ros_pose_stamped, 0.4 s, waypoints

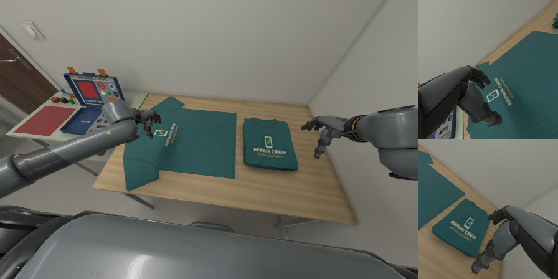R 445 -313 1123, 0 0 -100, 100 0 0, 96, tips 17 -13 122, 29 106 123, 6 107 125, -18 107 121. L 520 324 1009, 1 0 -100, -100 0 -1, 75, tips 17 -1 124, 28 -92 125, 6 -92 125, -17 -93 121. Base. Head 7 54. Camera 122 9 1520, 58 7 -81, 12 -99 0
right_pose: {position: {x: 0.4448, y: -0.3129, z: 1.1233}, orientation: {x: -0.707, y: -0.707, z: 0.000, w: 0.000}}
right_gripper: {position: 0.0960}
right_thumb: {thumb_x: 0.0168, thumb_y: -0.0127, thumb_z: 0.1219}
right_index: {index_x: 0.0291, index_y: 0.1060, index_z: 0.1235}
right_middle: {middle_x: 0.0056, middle_y: 0.1070, middle_z: 0.1246}
right_ring: {ring_x: -0.0180, ring_y: 0.1068, ring_z: 0.1211}
left_pose: {position: {x: 0.5203, y: 0.3235, z: 1.0088}, orientation: {x: -0.706, y: 0.709, z: -0.004, w: 0.001}}
left_gripper: {position: 0.0750}
left_thumb: {thumb_x: 0.0170, thumb_y: -0.0009, thumb_z: 0.1236}
left_index: {index_x: 0.0277, index_y: -0.0924, index_z: 0.1246}
left_middle: {middle_x: 0.0056, middle_y: -0.0923, middle_z: 0.1246}
left_ring: {ring_x: -0.0167, ring_y: -0.0927, ring_z: 0.1210}
base: {forward: 0.0000, left: 0.0000, turn_left: 0.000}
head: {pan: 0.122, tilt: 0.950}

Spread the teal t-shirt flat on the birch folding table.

right_pose: {position: {x: 0.4446, y: -0.3130, z: 1.1230}, orientation: {x: -0.707, y: -0.707, z: 0.000, w: 0.000}}
left_pose: {position: {x: 0.5171, y: 0.4747, z: 0.9443}, orientation: {x: -0.707, y: 0.708, z: -0.003, w: 0.002}}
left_gripper: {position: 0.0747}
left_thumb: {thumb_x: 0.0171, thumb_y: -0.0008, thumb_z: 0.1242}
left_index: {index_x: 0.0277, index_y: -0.0919, index_z: 0.1242}
left_middle: {middle_x: 0.0056, middle_y: -0.0925, middle_z: 0.1246}
left_ring: {ring_x: -0.0170, ring_y: -0.0925, ring_z: 0.1210}
